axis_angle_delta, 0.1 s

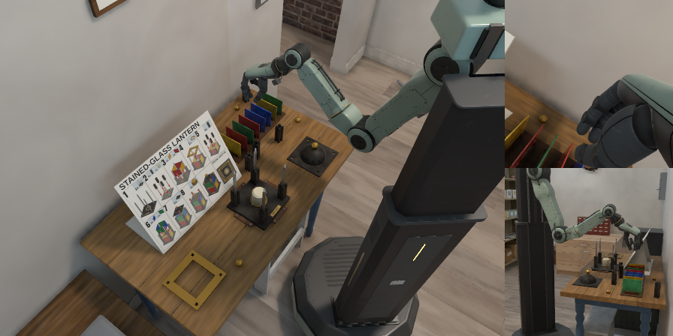R 442 468 228, -6 15 -99, 59 80 8, 12, tips 19 41 149, 31 72 150, 8 72 150, -13 48 79. Base. Camera -712 537 1285, 61 -4 -79, -5 -100 1

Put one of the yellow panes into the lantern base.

position: -0.8 1.0 -1.1; rotation: -0.06 -0.11 0.99 9.1; gripper: 1.2; thumb: 0.0 0.0 0.0; index: 0.0 0.0 0.0; middle: 0.0 0.0 0.0; ring: 0.0 0.0 0.0
base: 0.0 0.0 0.0
